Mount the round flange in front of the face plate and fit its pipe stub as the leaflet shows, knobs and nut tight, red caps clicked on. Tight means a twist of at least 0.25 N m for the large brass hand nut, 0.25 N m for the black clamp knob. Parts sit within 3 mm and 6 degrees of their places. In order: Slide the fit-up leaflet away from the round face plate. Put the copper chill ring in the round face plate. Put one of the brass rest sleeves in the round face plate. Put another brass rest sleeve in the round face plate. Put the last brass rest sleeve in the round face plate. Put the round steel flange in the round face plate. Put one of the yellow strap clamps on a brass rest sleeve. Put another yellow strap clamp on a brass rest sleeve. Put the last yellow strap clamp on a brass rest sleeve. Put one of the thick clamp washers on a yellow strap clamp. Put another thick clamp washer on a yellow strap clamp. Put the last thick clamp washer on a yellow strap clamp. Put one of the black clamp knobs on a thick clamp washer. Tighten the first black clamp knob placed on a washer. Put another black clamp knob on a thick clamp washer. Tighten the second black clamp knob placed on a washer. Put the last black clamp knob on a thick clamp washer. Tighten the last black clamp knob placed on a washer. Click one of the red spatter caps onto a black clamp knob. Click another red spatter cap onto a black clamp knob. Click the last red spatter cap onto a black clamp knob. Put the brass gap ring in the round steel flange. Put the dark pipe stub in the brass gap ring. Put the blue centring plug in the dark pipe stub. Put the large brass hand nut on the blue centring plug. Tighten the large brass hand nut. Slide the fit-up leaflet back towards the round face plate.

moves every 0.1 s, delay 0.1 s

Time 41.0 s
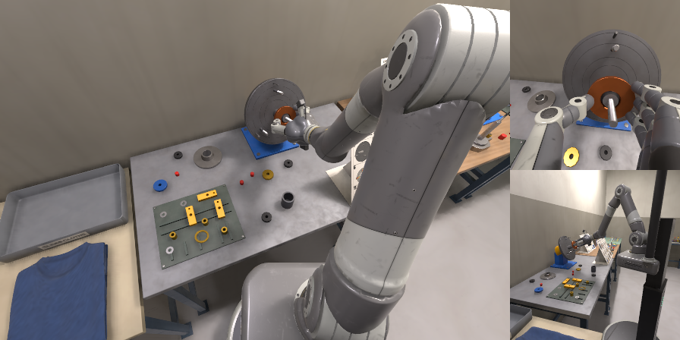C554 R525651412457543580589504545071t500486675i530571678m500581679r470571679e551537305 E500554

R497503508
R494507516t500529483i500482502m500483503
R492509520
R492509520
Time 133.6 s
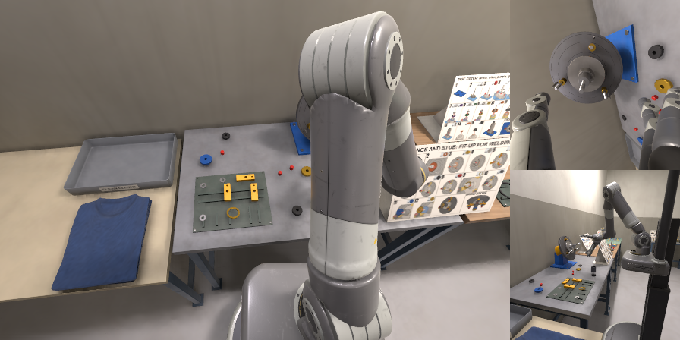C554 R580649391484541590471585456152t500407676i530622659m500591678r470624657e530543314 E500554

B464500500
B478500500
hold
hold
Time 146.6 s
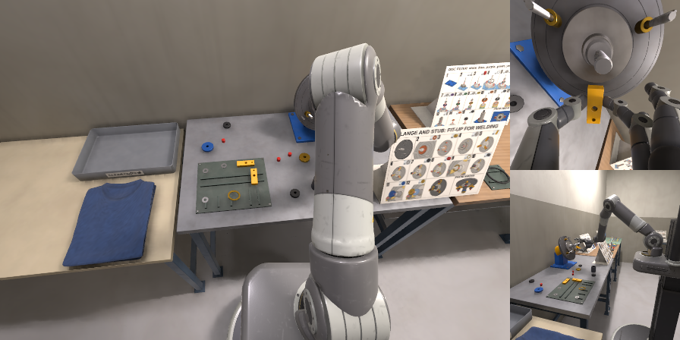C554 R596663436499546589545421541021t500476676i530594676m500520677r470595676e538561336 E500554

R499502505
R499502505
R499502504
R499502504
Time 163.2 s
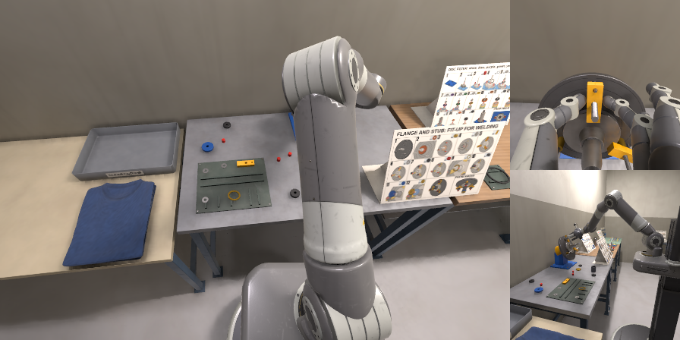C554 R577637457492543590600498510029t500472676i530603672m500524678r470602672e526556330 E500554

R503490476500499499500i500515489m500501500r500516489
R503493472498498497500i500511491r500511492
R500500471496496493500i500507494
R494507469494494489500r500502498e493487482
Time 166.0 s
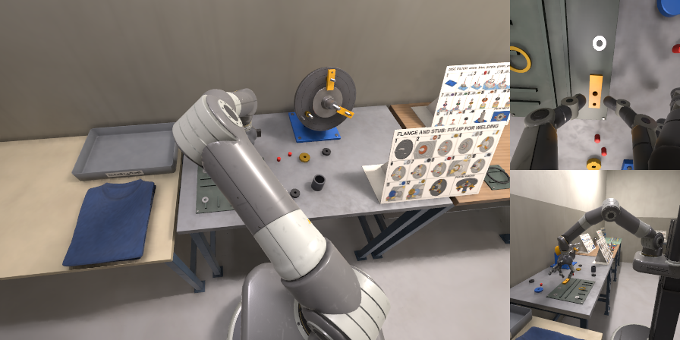C554 R491698407501600500490501599030t500472676i530624657m500526678r470622660e481578323 E500554

R500501500
hold
hold
hold
R500508500t500496500m500504500
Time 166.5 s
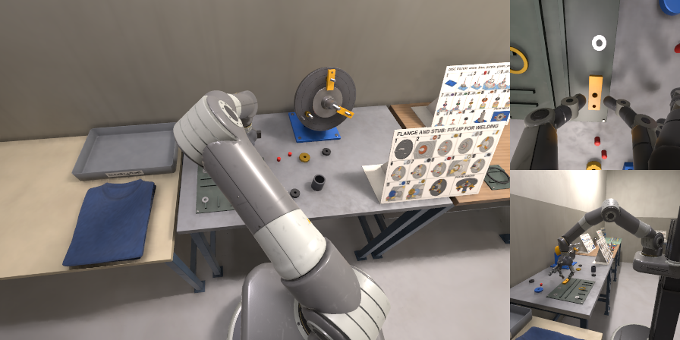C554 R490699407500600500490500599030t500472676i530624657m500526678r470622660e481578323 E500554

R499515501500501500500
R499515501t500497500
R500510500e497507502
R500505499e497505501
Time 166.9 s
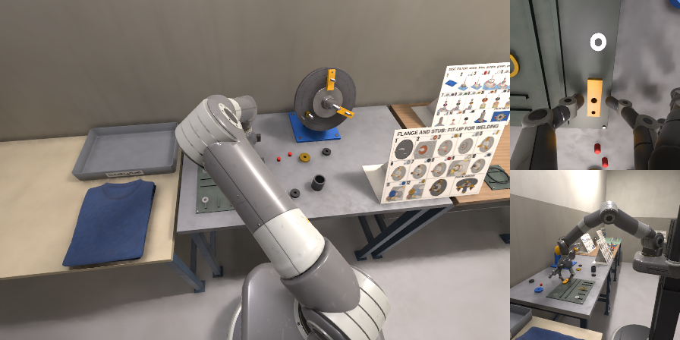C554 R490705407500600500491500600037t500468676i530624657m500529678r470622660e480582325 E500554

hold
hold
Rt500504500m500496500r500503497
Rt500505500m500495500
Rt500505500
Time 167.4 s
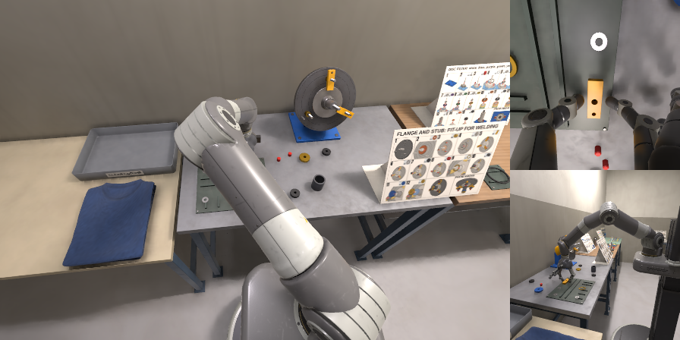C554 R490705407500600500491500600034t500470676i530624657m500528678r470622660e480582325 E500554

Rt500505500m500495500
Rt500505500m500495500
Rt500505500m500495500
Rt500502500m500499500
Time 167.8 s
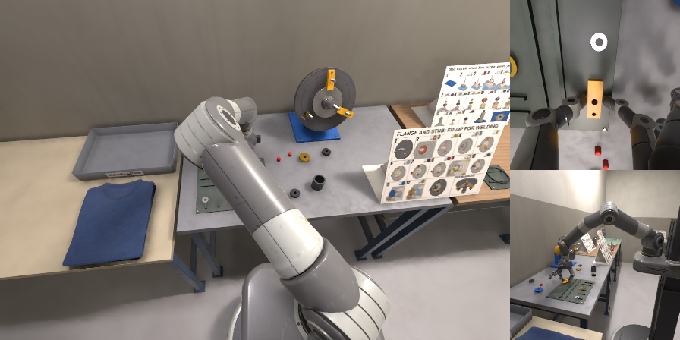C554 R490705407500600500491500600024t500475676i530624657m500522678r470621660e480582325 E500554

Rt500503499i500499501m500495498r500503498
Rt500507497i500495504m500489496r500499501
Rt500509496i500493506m500485494r500494505
Rt500509497i500492506m500486495r500492506
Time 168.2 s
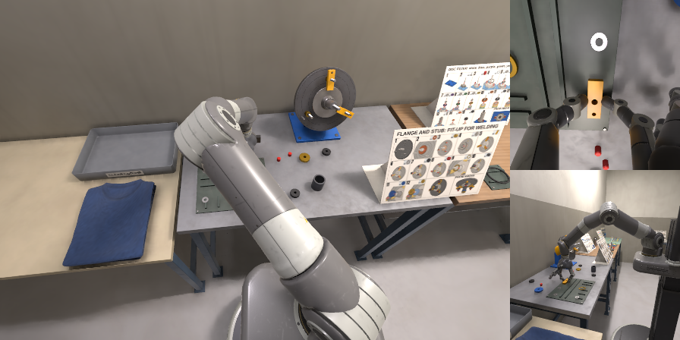C554 R490705407500600500491500600021t500476675i530620660m500521678r470620661e480582325 E500554

Rt500509497i500492506m500486495r500491507
Ri500492506r500492506
Ri500492505r500492505
R500499500i500492505r500495504
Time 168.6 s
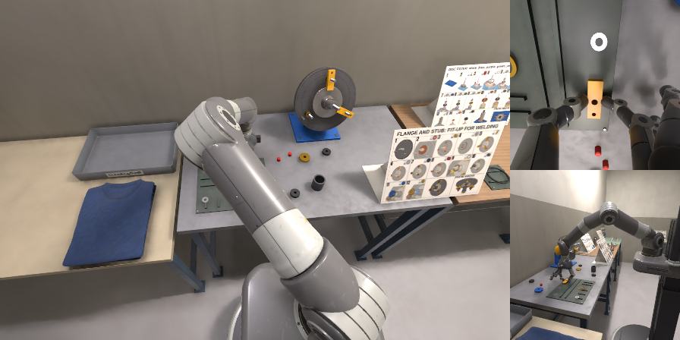C554 R490705407500600500491500600021t500476675i530611667m500520677r470610669e480582325 E500554

R500491500i500492505r500497502
R502482501501501500500i500492504r500496502
R508477501503505501500i500492504r500498501
R515476500505511501500i500493504r500498501
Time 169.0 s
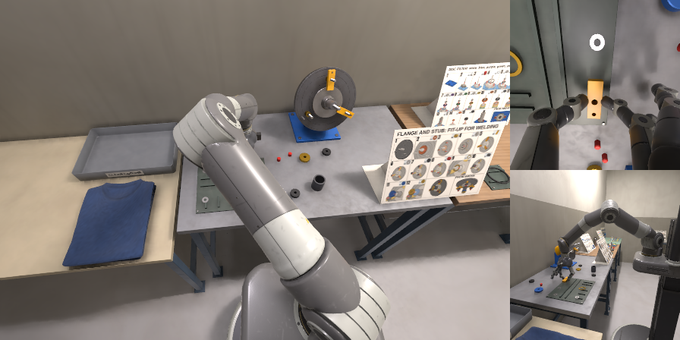C554 R492699407500600502494498600021t500476675i530601673m500520677r470604672e481578323 E500554

R523475501508520502500i500495503r500496502
R529475501511527504500e500479482
R532477502512531506500e501480483
R531480502513532508500i500498501r500497501e503481485
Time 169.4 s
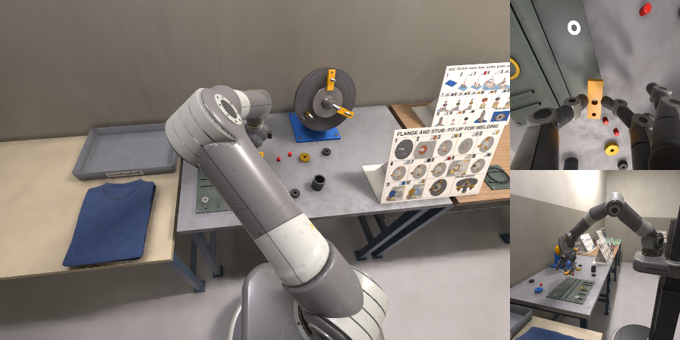C554 R503688409497598518533484593021t500476675i530596676m500520677r470601674e482568316 E500554

R530483502513531509500
R529484502513531510500r500497501
R528485503513531512500r500496502
R527486503513530514500
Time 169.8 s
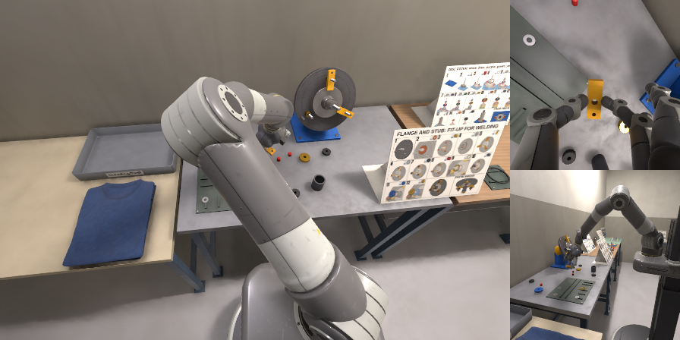C554 R516681410495592539575478562021t500476675i530595676m500520677r470597675e485560311 E500554

R527486503513529516500e516484496
R527486503512528518500e514488498
R527486504512527519500e512492501
R526486504512526521500e509496503
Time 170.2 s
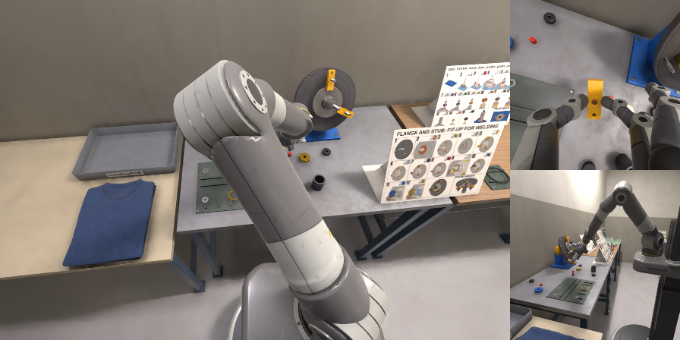C554 R528675412493581558598494520021t500476675i530595676m500520677r470595677e492554310 E500554

R527486504512525522500e508499506
R528486505512524523500
R530485506512523525500
R531485507512521526500
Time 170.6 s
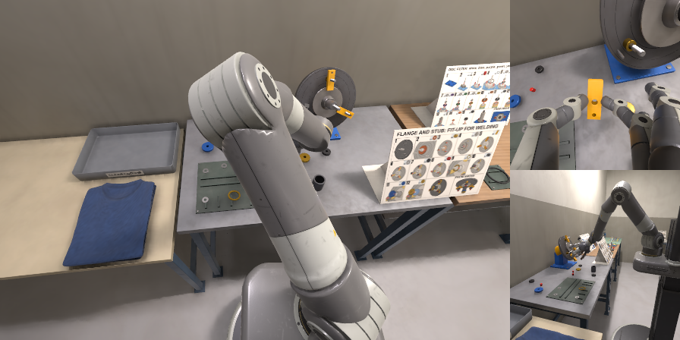C554 R540669415491567574594530485021t500476675i530595676m500520677r470595677e497554314 E500554

R532485508512520527500
R533486508511518527500
R531487510510515525500
R528489511508511521500
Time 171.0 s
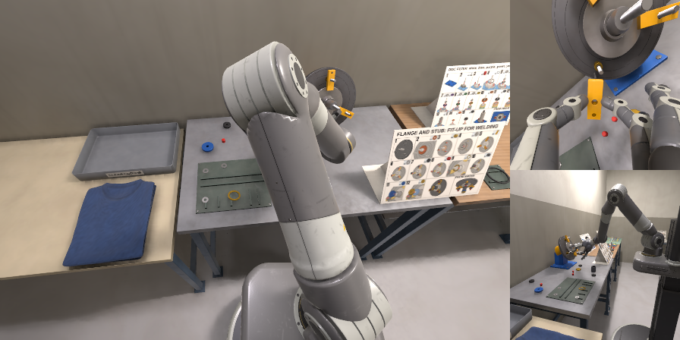C554 R554662419490549586568567470021t500476675i530595676m500520677r470595677e508554322 E500554

R520494512506507515500
R511498512504504509500
R504501511
R500503509
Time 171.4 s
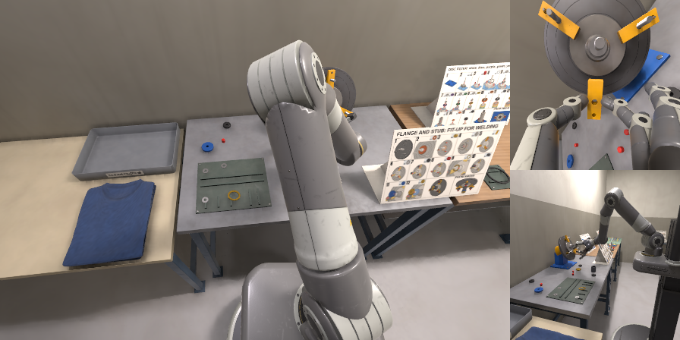C554 R560661425489542590554579470021t500476675i530595676m500521677r470595677e513557327 E500554

R500502504500500500500
R500500501
hold
hold
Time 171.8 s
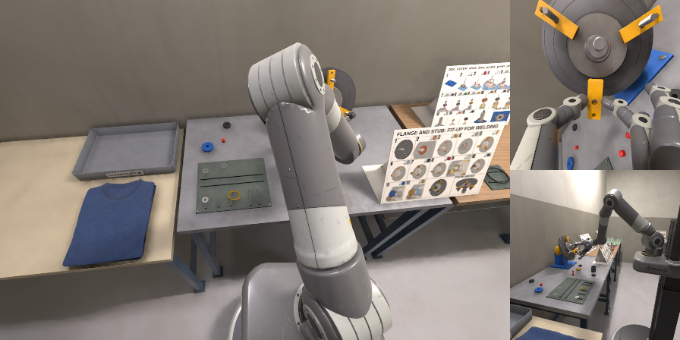C554 R560662426489542590554579470021t500476675i530595676m500521677r470595677e513558329 E500554

hold
R500499500501502500500
R500499500504504500500
R499500501504504499500
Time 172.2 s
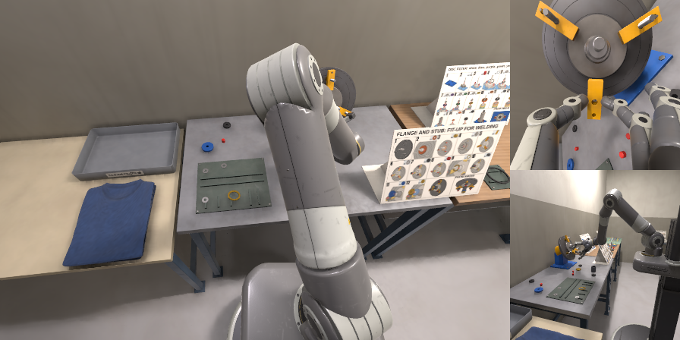C554 R560661426491540591553580470021t500476675i530595676m500521677r470595677e512559329 E500554

R499501503
R500502504
R500502505
R499501505
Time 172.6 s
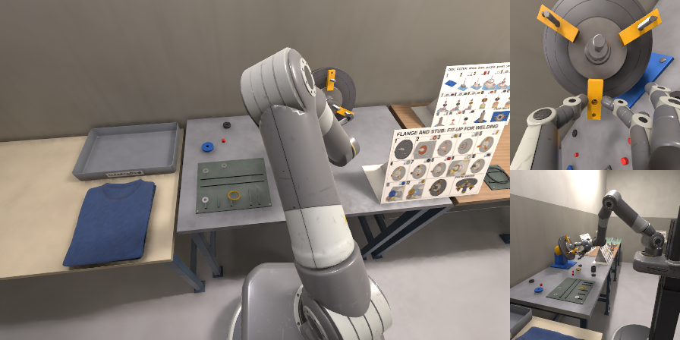C554 R560662428493539592553579470021t500476675i530595676m500521677r470595677e510561330 E500554

R499501504
R499501504
R499502505
R499502505
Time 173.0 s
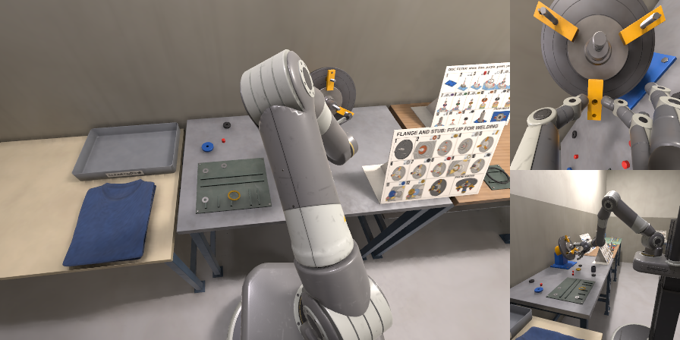C554 R560663430493539592553579470021t500477675i530595676m500521677r470595677e510562331 E500554

R500501505
R500501505
R500501505
R500501505
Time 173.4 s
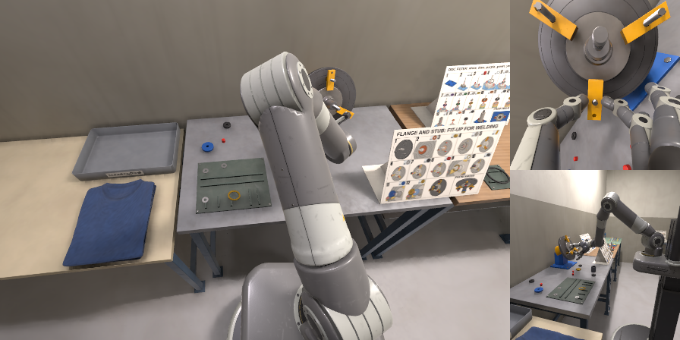C554 R560664432493539592553579470021t500477675i530595676m500521677r470595677e510563332 E500554

R500501505
R500501505
R500501505
R500502505
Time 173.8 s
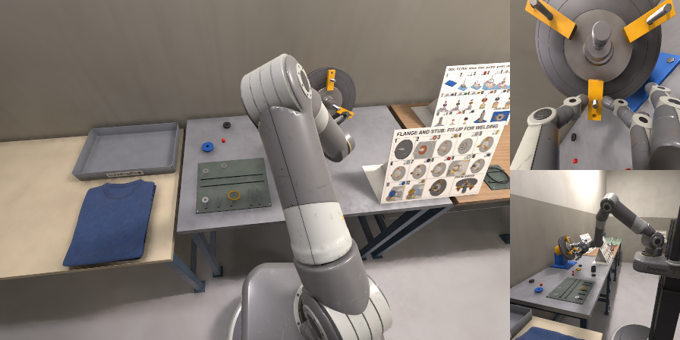C554 R559665434493539592553579470021t500477675i530595676m500521678r470595677e510565333 E500554

R500502505
R499501505
R499501504
R500501504
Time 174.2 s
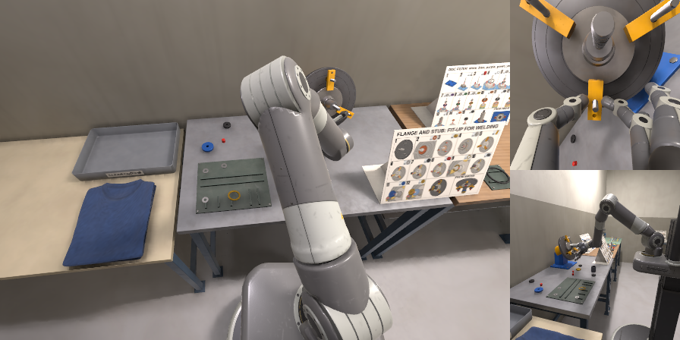C554 R559666436493539592553579470021t500477675i530595676m500521678r470595677e510566334 E500554

R500502505
R499502505
R499502505
R500501504
